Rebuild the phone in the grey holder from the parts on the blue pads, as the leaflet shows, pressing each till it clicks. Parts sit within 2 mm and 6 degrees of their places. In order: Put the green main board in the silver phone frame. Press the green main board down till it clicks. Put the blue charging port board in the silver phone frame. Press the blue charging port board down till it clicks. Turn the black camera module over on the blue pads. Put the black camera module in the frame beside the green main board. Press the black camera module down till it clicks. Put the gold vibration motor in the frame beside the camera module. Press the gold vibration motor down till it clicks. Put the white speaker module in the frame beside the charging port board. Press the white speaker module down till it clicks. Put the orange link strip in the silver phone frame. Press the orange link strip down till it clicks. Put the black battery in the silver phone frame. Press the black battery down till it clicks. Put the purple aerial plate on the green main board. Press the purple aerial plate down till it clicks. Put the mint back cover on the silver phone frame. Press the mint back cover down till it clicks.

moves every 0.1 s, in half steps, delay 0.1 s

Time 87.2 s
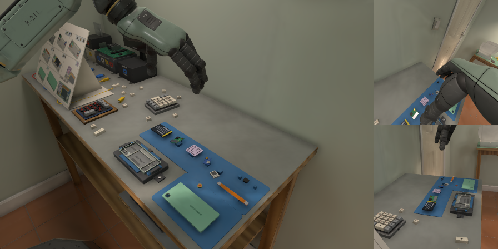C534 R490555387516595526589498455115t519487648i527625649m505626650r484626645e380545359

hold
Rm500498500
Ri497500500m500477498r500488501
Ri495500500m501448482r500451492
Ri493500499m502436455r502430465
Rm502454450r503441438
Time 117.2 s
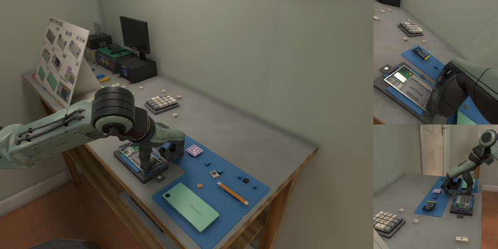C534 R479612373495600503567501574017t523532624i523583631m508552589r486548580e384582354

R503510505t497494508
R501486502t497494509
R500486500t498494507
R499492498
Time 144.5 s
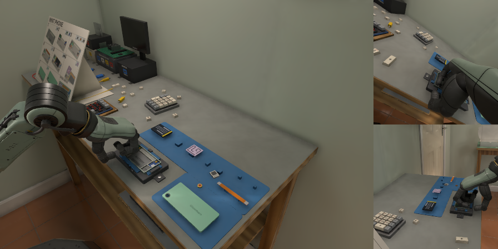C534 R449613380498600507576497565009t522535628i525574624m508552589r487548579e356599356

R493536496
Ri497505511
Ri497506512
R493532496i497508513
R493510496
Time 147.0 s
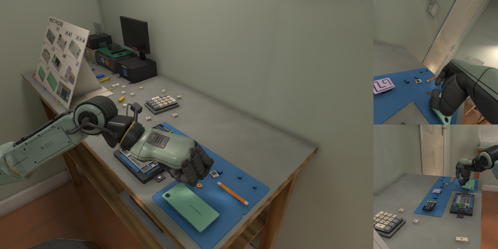C534 R501606352540592499586463465003t522540629i524573630m508552589r487548580e371600355

hold
hold
R509510498503500511500
R515518498505500524500
R517520499506500531500
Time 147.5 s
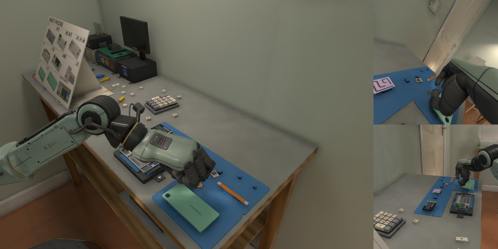C534 R502609352532595501589471464004t522540629i524573630m508552589r487548580e377600356

R515518500505498533500
R513518500505498533500
R509518498504500530500
R504516499503500518500
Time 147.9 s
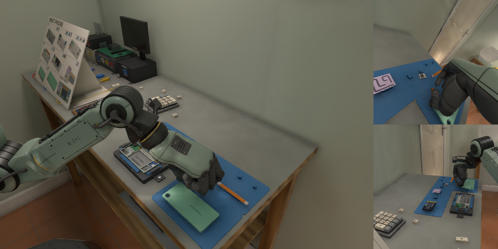C534 R503613352509600505593494464004t522540629i524573630m508552589r487548580e392598355

R502512501
R500508500
R498506499
R500504500
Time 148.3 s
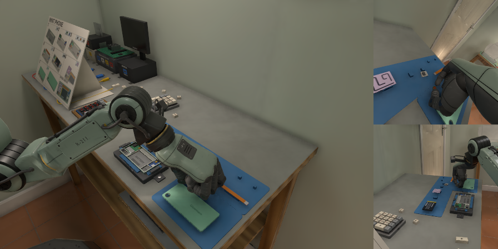C534 R503615352506600506593496464003t522540629i524573630m508552589r487548580e393597355

hold
hold
Rt500502500i500498500
Rt500505500i500495500
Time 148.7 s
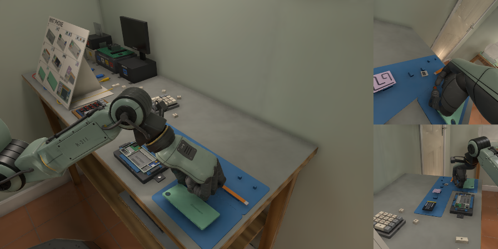C534 R504616352506600506593496464003t522540629i524572630m508552589r487548580e393597355

hold
Rt500504500i501495500
Rt499499500i500498500
R500502500499500502500t500500499i500498499
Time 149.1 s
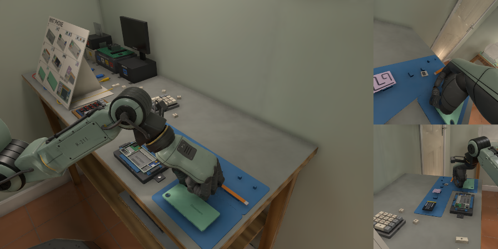C534 R504615352506600506593496464000t522544629i525568631m508552589r487548580e393597355

Rt500503498i500496498m500500497r500500497
Rt501505497i501496497m500500496r500500496
R500500500
R500496500t501507497i501495497m500500496r500500497
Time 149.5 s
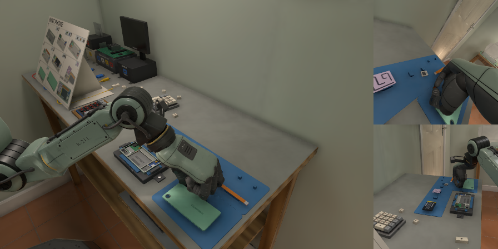C534 R504616352505600505593497464000t522543628i525568630m508552586r487549576e393597355

R500490500t501505498i501495498m500500496r500500497
R500484500t500503499i500497499m500500496r500500497
R498484499m500500496r500501497
R498484499i500498499
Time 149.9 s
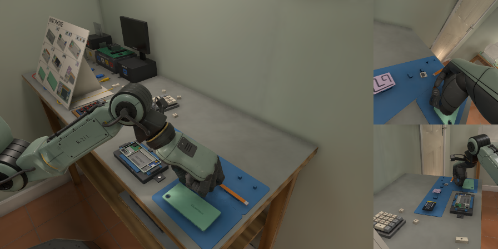C534 R503613352506600505593497464000t522543629i525568631m508553581r487549572e394597355

R500486500m500500499
R502490501t501503499m500500501
hold
R500498500
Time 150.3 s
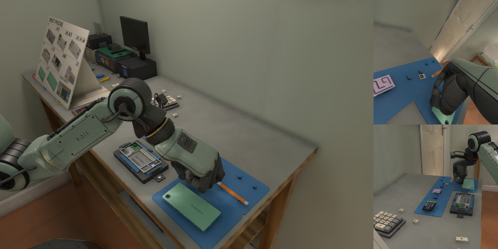C534 R504611352506600505593497464000t522543629i524568631m508553580r487550571e395597355

hold
hold
hold
R488480507499490496500
R473462515496478491500
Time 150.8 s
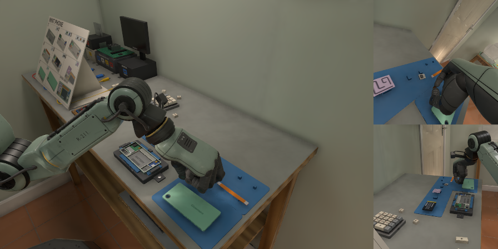C534 R503610352506600505594497465000t523543629i524568631m508553580r487550571e394597355

R446458528493466481500
R424464540490456476500t500503498i500497499
R411474547489452480500t501504498i501496498m500501499r500501499
R411484549489452486500m500501498r500501498
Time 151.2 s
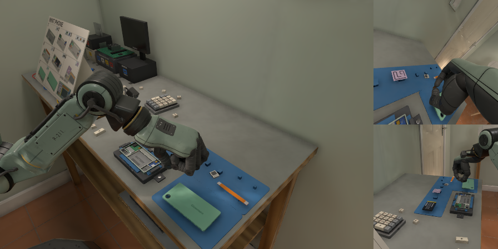C534 R491601359519598502598481493000t523543629i524568631m508553580r487550571e376600355

R411496549490454493500t501505498i501495498m500501497r500501498
R411502549492454500500t500506497i501495497m500500497r500501498
R413508549495452509500i501494497m500500498r500501498
R418516547496452520500
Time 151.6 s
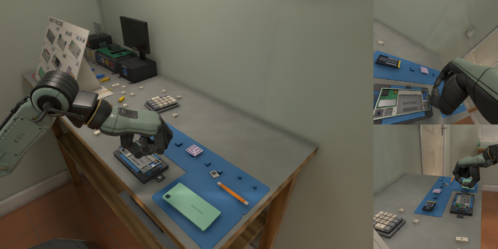C534 R471600370522597502593478528000t523543629i525568631m508554577r487551569e360600355

R429526542500452527500
R444530536506456531500
R464528523505470524500
R480526511502482513500
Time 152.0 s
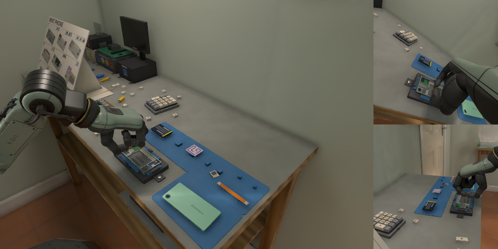C534 R456606378503600507582493557000t523543629i525568631m508554576r487552568e363600355

R491518504502490507500t501505498i501495498m500501499
R496510501t500503498i500497498
R499506502t500503499i500498499m500500502r500499501
R499504502500498500500m500499503r500499502
